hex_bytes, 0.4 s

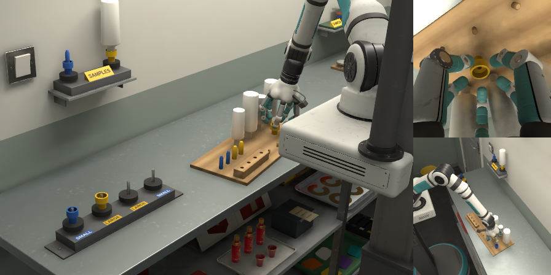R 258 804 1868, -19 98 9, -89 -21 41, 47, tips 0 -32 147, 30 -10 146, 19 26 147, -19 25 147, -30 -10 146. Base. Camera 865, 2 42 91, 100 -4 0

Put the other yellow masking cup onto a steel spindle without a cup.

8017D18B6800800800CB480085F8037B68208017CE7BE8018407AB802840811801800800800
